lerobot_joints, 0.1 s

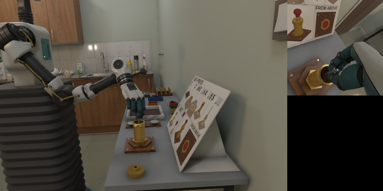R joints 30 -5 84 -37 -93 54, 546 -283 137, 1 0 -100, 49 -87 0, 0, tips 15 39 124, 24 56 125, 6 52 126, -10 43 56, -22 41 51. Torso joints 391. Base. Camera 573 -1049 383, 0 98 -21, 100 -1 -5
{"j1.pos": 30.2, "j2.pos": -5.3, "j3.pos": 84.1, "j4.pos": -36.9, "j5.pos": -92.7, "j6.pos": 54.1, "grip.pos": 0, "thumb_x.pos": 15.4, "thumb_y.pos": 38.6, "thumb_z.pos": 124.1, "index_x.pos": 23.9, "index_y.pos": 55.5, "index_z.pos": 125.5, "middle_x.pos": 6.4, "middle_y.pos": 51.6, "middle_z.pos": 125.8, "ring_x.pos": -10.0, "ring_y.pos": 43.2, "ring_z.pos": 55.8, "little_x.pos": -21.8, "little_y.pos": 41.3, "little_z.pos": 51.0, "t1.pos": 391.3, "forward.pos": 0.0, "left.pos": 0.0, "turn_left.pos": 0.0}

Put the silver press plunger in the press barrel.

{"j1.pos": 29.8, "j2.pos": -5.4, "j3.pos": 83.9, "j4.pos": -37.0, "j5.pos": -92.1, "j6.pos": 54.5, "grip.pos": 0, "thumb_x.pos": 14.4, "thumb_y.pos": 45.6, "thumb_z.pos": 122.1, "index_x.pos": 21.9, "index_y.pos": 48.5, "index_z.pos": 122.5, "middle_x.pos": 6.4, "middle_y.pos": 50.3, "middle_z.pos": 125.3, "ring_x.pos": -10.1, "ring_y.pos": 43.4, "ring_z.pos": 55.4, "little_x.pos": -21.4, "little_y.pos": 41.3, "little_z.pos": 51.1, "t1.pos": 391.3, "forward.pos": 0.1, "left.pos": -0.1, "turn_left.pos": 0.0}
